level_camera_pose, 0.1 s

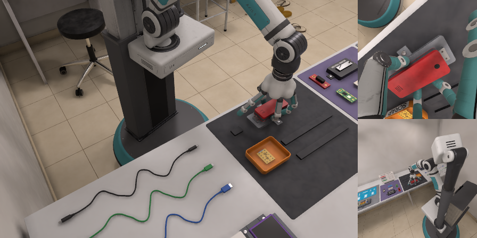R 289 775 698, 0 100 1, 54 0 -84, 58, tips 0 -37 146, 112 -36 130, 22 30 147, -22 30 146, -112 -36 130. Base. Camera 811, -3 76 65, 100 3 0
R572694425500600501554500416058t500500500i500500500m500500500r500500500l500500500 B500500500

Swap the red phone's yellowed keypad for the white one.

R572690425500600500554500416059t500501500i501500499m500499500l499500499
